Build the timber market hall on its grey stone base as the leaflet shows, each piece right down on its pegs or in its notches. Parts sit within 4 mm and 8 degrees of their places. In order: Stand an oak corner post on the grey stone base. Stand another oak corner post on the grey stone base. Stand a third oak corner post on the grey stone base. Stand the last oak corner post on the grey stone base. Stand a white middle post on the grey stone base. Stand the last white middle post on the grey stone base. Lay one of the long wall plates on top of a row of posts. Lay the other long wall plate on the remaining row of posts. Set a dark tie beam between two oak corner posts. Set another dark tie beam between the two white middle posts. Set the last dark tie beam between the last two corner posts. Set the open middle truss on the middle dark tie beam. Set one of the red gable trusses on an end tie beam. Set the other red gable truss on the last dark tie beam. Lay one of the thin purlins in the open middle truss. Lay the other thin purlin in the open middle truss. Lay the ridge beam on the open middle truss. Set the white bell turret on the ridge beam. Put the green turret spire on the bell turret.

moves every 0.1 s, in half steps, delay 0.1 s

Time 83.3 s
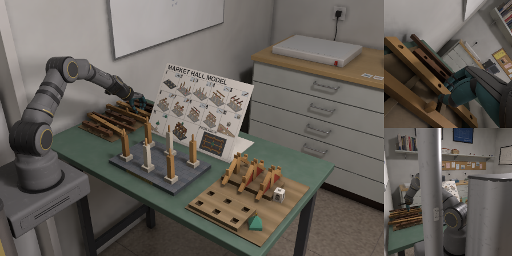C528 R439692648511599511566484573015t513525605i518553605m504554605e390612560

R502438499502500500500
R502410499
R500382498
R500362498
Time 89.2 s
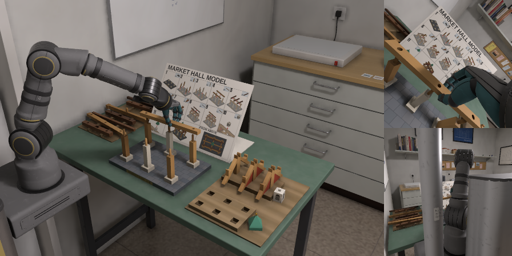C528 R482658552504599512560489579015t513525605i518553605m504553606e397585507

hold
hold
R500500500500502502500
R500502500500504502500
R500504500499504504500
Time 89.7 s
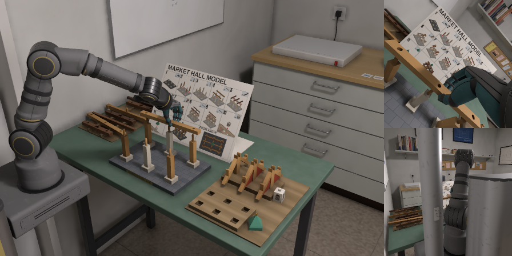C528 R482658552503599511561489579015t513525605i518553605m504553606e397585507

R502506500499504504500
R502506500
R502506500
R500508500
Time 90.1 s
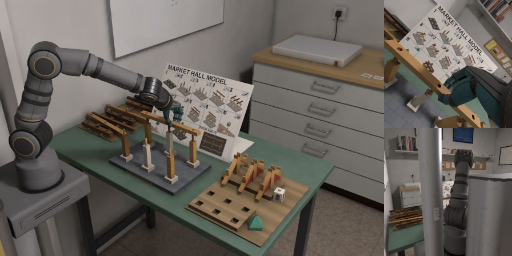C528 R482659552502599511562490577015t513525605i518553605m504553606e397586507

R500512500
hold
hold
hold
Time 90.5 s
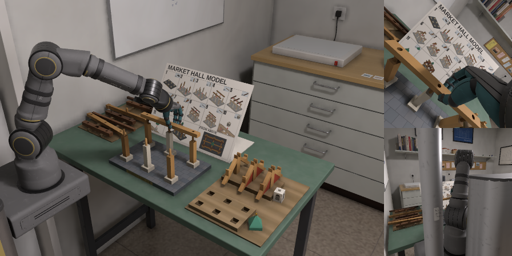C528 R482661552502599511563490577015t513525605i518553605m504553606e398586507

hold
R500510500
R500520500
R500530500
R502530500
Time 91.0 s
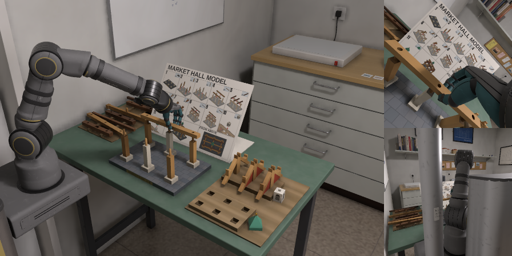C528 R482662552502599511563490577015t513525605i518553605m504553606e399586507

R500526500
R500518500m499495498
hold
hold
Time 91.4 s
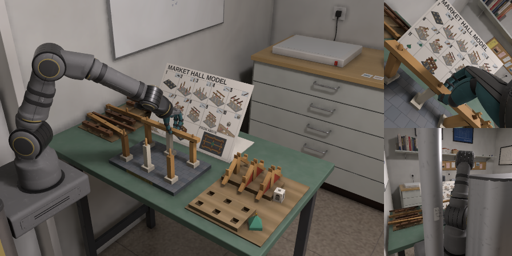C528 R482666552502599511563490577015t513525605i518553605m504553606e400587507

hold
R502502500t502511497i500492498m500496499
Rt501504499i500497499m500499499
R502500500t500499500i500501500m500501500
Rt500499500i500501500m500501500
Rt500498500i500502500m500502500
Rt500498500i500502500m500503500
Rt500495500i500506500m500506500
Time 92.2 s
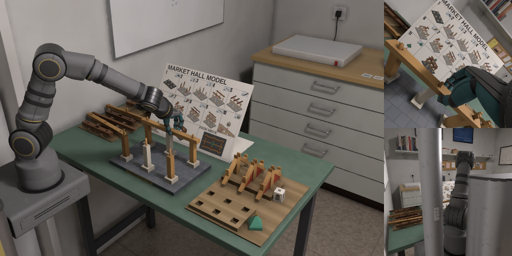C528 R482667552502599511563490577019t513523605i518555606m503555606e401587507

hold
Rm501503500
hold
hold
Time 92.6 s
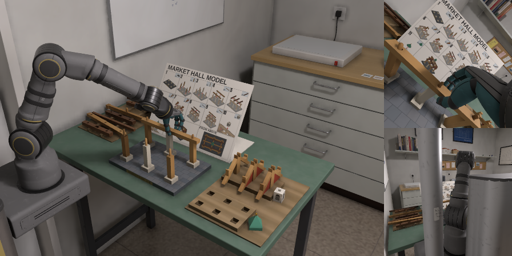C528 R482667552502599511563490577028t513519605i518560606m503560606e401587507

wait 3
R500498502
R500488502
R500476502
R496454507
R490436516
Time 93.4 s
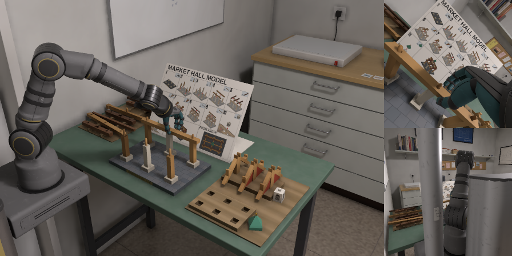C528 R482665552502599511563490577030t513518605i518561606m504560606e400586507

R474430539500502500500
R455434563
R436454589500504500500
R423476606
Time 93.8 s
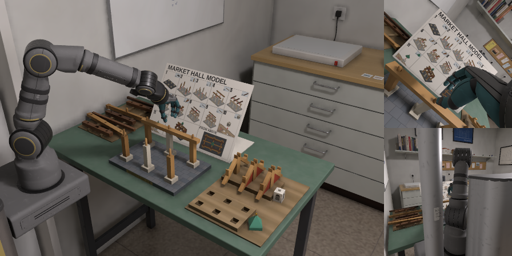C528 R478655558502599511563490577030t513518605i518561606m504560606e394584508

R417494617498504500500
R414506620499504498500
R413510622499504498500
R413514622
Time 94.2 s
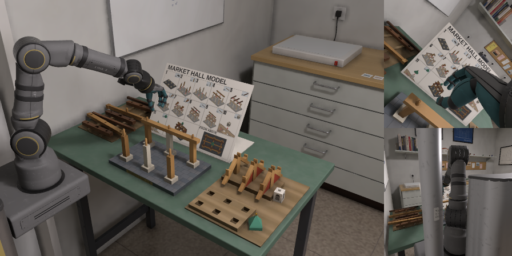C528 R465653576503599510565491575030t513518605i518561606m504560606e387583511

R413512622500504498500
R413514622500504498500
R413512622500504498500
R413514622500504498500
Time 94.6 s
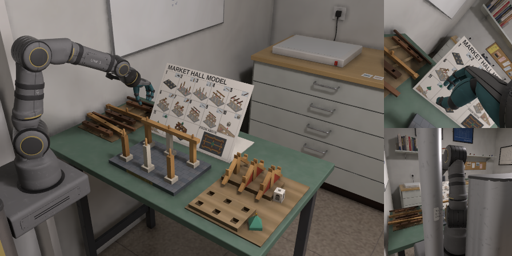C528 R453655593504600509566491574030t513518605i518561606m504560606e386583514

R413512622500504498500
R414514620500504498500
R416514621500506498500
R416514619
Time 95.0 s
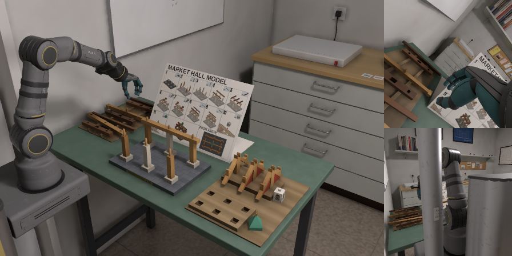C528 R438658614505600508567491573030t513518605i518561606m504560606e388585522

R422512612500504498500
R430510598
R445508577500502498500
R461506554
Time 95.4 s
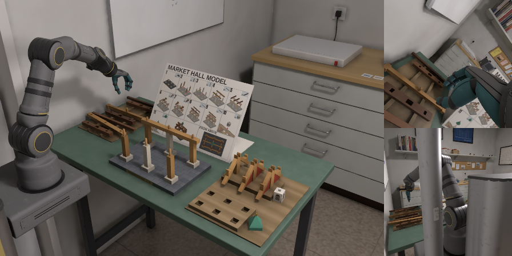C528 R426660631506600508569490572030t513518605i518561606m504560606e389589534

R478504531
hold
R497500505
hold
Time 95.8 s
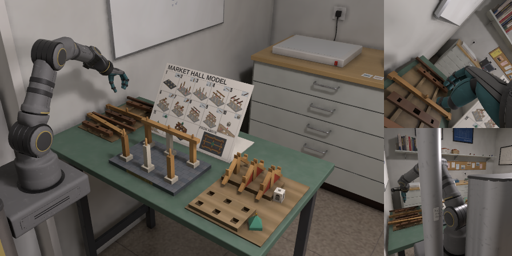C528 R422661637507599508569490571030t513518605i518561606m504560606e389592539

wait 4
R502498499
hold
R503498497
hold
hold
hold
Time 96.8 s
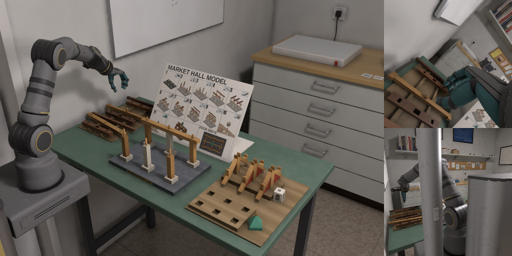C528 R421660637507599508569490571030t513518605i518561606m504560606e389592539

hold
B494495500
B483486500
B471476499
B461468499
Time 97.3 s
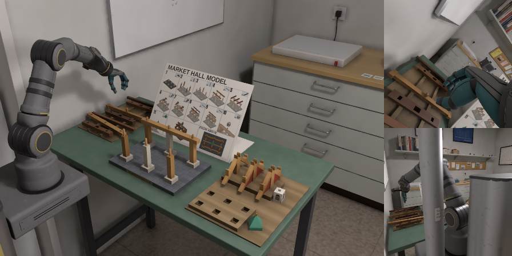C528 R422661634506600508569490572030t513518605i518561606m504560606e389592535

B456463499
B454462500
B457464500
B462469499
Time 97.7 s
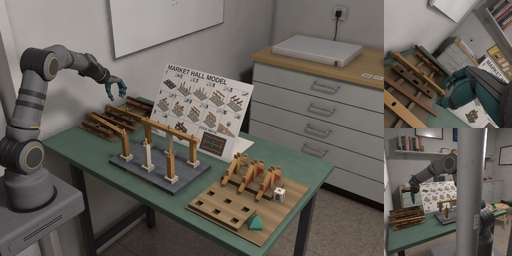C528 R422660611507599508569490571030t513518605i518561606m504560606e389592513

B472477499
B484487500
hold
hold
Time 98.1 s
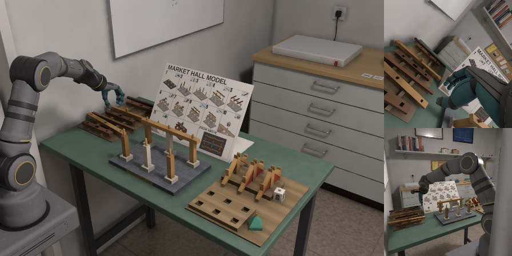C528 R423660594507599508569489571030t513518605i518561606m504560606e389592497

hold
hold
hold
hold
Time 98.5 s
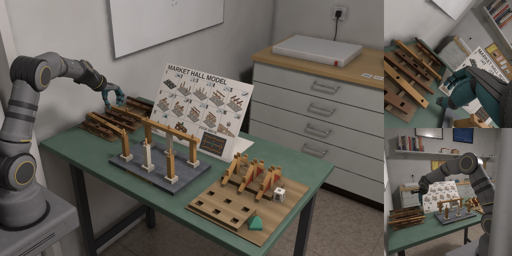C528 R423660595507599508569490571030t513518605i518561606m504560606e389592497

R496508509t500502500i500498500m500498500
R487520519
R474540537
R464558553500502500500
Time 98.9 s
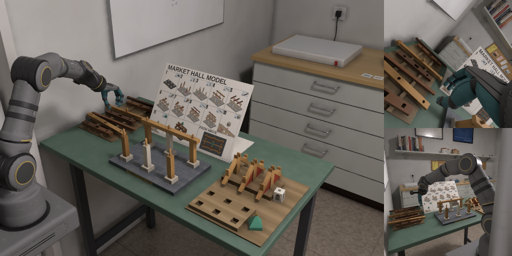C528 R422661596507599508569490571027t513519605i518559606m504559606e389592498

R454574569
R447586579
R445590577500502498500
R451584570500502498500
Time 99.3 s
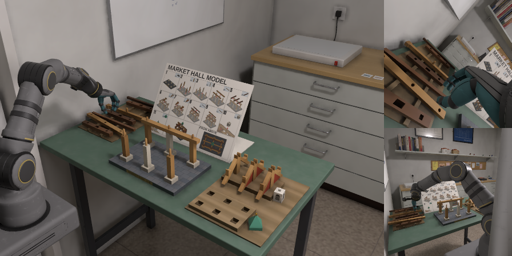C528 R414673607507600507570490571026t513520605i518559606m504558606e388600509

R464570551
R477554533
R490534516
hold
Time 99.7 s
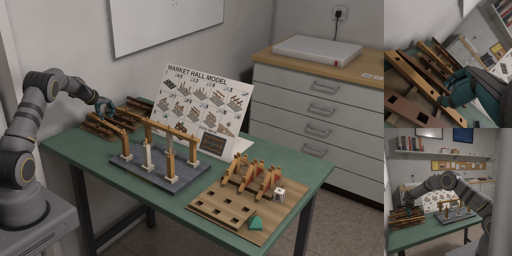C528 R409685615507599507571490570026t513520605i518559606m504558606e386610518

hold
hold
hold
R502514499
R502530499
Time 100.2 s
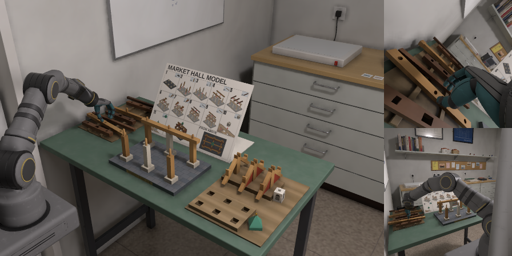C528 R408686616507599508571489570026t513520605i518559606m504558606e385612520

R502536499
R500530498
R500520498
R500512498
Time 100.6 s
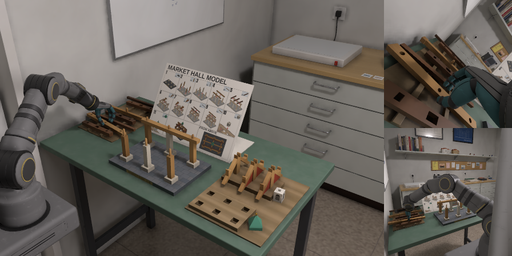C528 R408691616507599508571489570026t513520605i518559606m504558606e385613521

R502506499
hold
hold
hold
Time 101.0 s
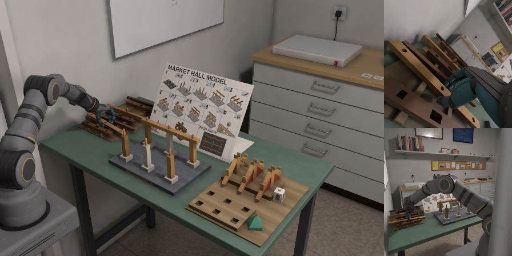C528 R408692616507599508571489570026t513520605i518559606m504558606e385614521

R500500498t500503500i500496500m500496500
Rt500506500i500493500m500494500
R500502500
Rt500505500i500493500m500494500
Rt500503499i500497499m500498499
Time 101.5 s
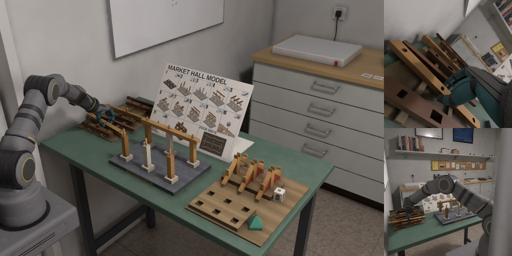C528 R408693616507599508571489570018t513524605i518554606m504554606e384614521

Rt501509497i500494497m500497498
Rt501514495i499492496m500496497
R502496499t501515495i499491497
R502484499
R503466497
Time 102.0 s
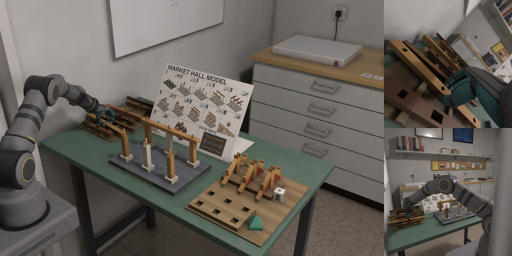C528 R408693616507599508571489570015t513525604i517552605m504553605e384614521

R506438491t501513496
R513416481
R527404457
R544402431500498502500
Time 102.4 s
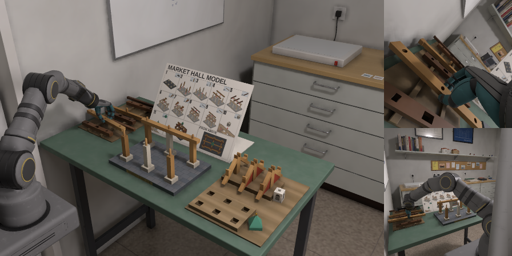C528 R409686615508599508571489570015t513525604i517553605m503553605e385611519

R561414406
R572430388500496502500
R577446377
R578456371500494500500
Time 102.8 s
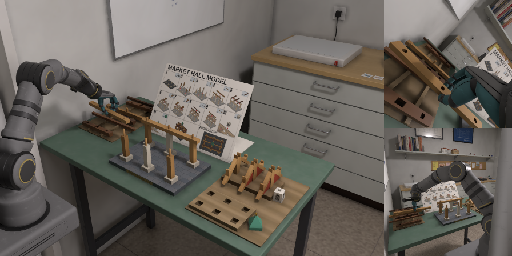C528 R417672603507599508570489571015t513525604i517553605m503553605e388598507

R579460369
R581462370498494501500
R580464372498496501500
R582464372498496501500
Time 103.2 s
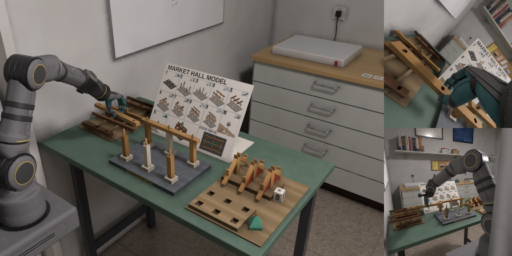C528 R428665583507599509568489573015t513525604i517553605m503553605e388588490

R580464372500496500500
R580462372500496500500
R581464370500494500500
R582462372
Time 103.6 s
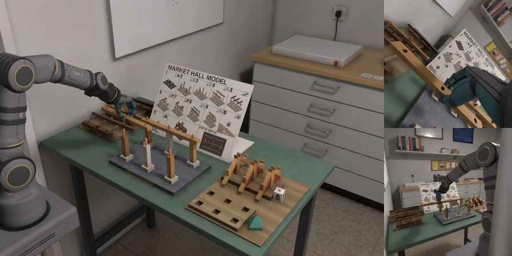C528 R441659563506599509566490574015t513525604i517553605m503553605e385583477

R582464374500494500500
R579464378
R569476390500494500500
R559492406
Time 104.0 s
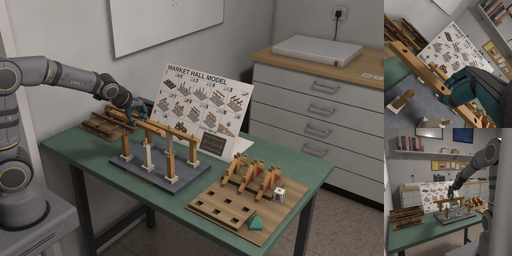C528 R453654543505599509564490576015t513525604i517553605m503553605e381582470

R542510434
R526522461
R513522481
R506516491
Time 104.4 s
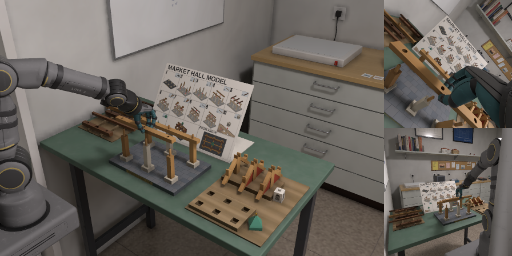C528 R461654531505599509563490577015t513525604i517553605m503553605e381582469

R503508497
hold
hold
hold
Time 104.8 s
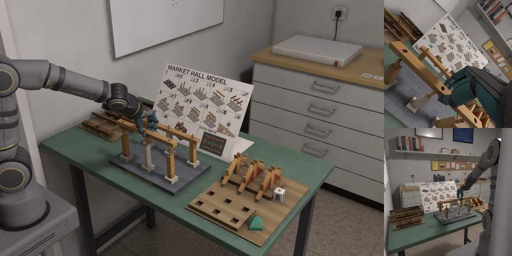C528 R462656530505599509563490577015t513525604i517553605m503553605e382582469

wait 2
R502508500501498504500
R503516503500496506500
R503522503
R501524502499498504500
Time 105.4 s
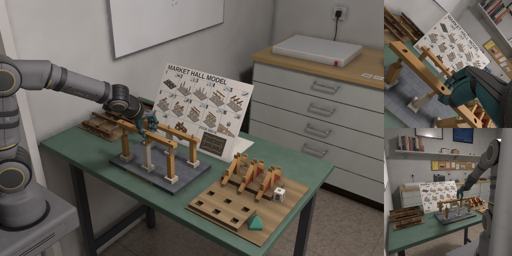C528 R462657530504600509562491578015t513525604i517553605m503553605e383582469

R500522500
R500520500
hold
R502506500
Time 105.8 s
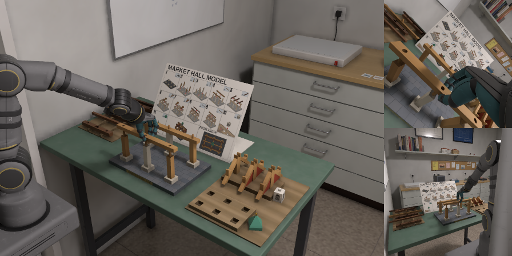C528 R462661530502600508562492578015t513525604i517553605m503553605e385582470

hold
hold
hold
R500510500
R500520500
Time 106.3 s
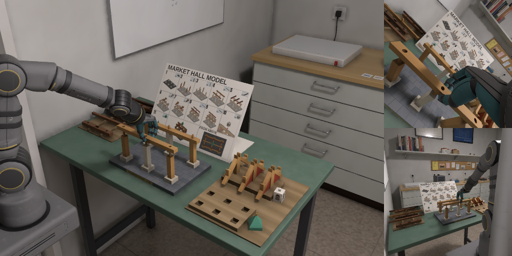C528 R462661530502600508562492578015t513525604i517553605m503553605e385582470

R500528500
R502530499
R502526499
R502520500
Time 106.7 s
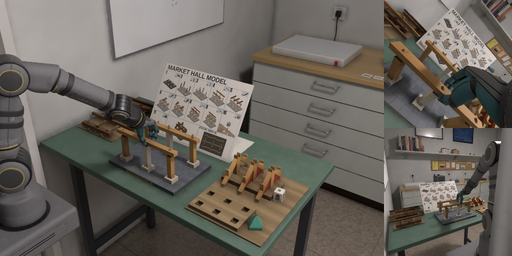C528 R462666530502600508562492578015t513525604i517553605m503553605e387583471

hold
hold
hold
hold
Rt500507499i500495499m500498500
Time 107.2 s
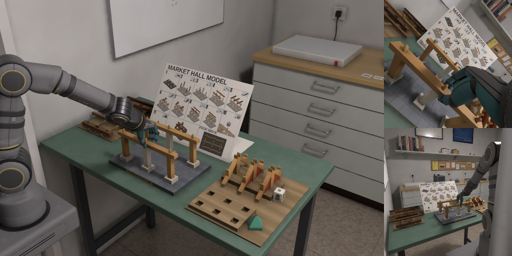C528 R462667530502600509562492578016t513524605i517553606m503553605e388583471

Rt501500500i500499500m500499500
Rt500499500i500501500m500501500
Rt500499500i500502500m500502500
Rt500498500i500503500m500503500
Rt500498500i500503500m500503500
Rt500495500i500505500m500505500
Rt500497500
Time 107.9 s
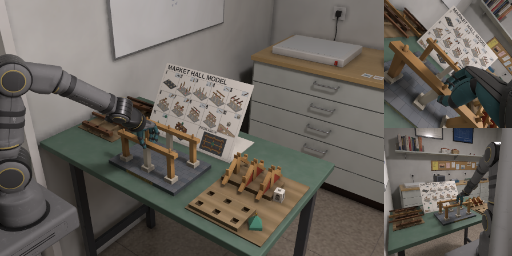C528 R462668530502600508562492578022t513522605i517556606m503556605e388583471

hold
Rt500499500
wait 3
R502498500
R502492500
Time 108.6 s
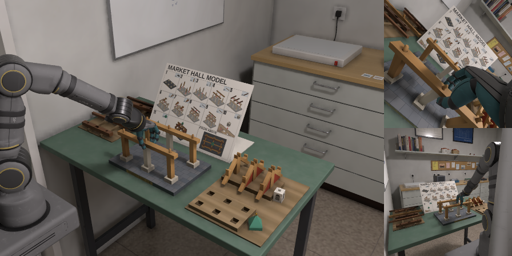C528 R462667530502600508562492578029t513519605i517560606m503560605e388583471

R500482500
R499464504
R496444509
R488432530
